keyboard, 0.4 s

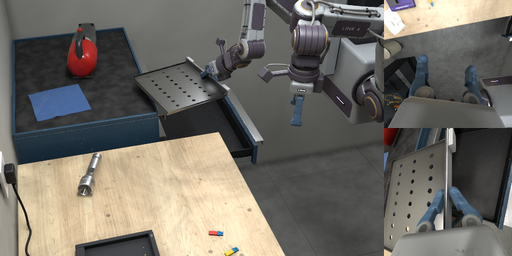R 49 921 1597, -60 65 47, 73 20 65, 5. L 239 675 1006, -3 100 0, 16 0 99, 72. Base. Camera 1275, 0 58 81, 100 0 0

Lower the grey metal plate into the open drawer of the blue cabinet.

R> d29 f26 w89 e8 x5
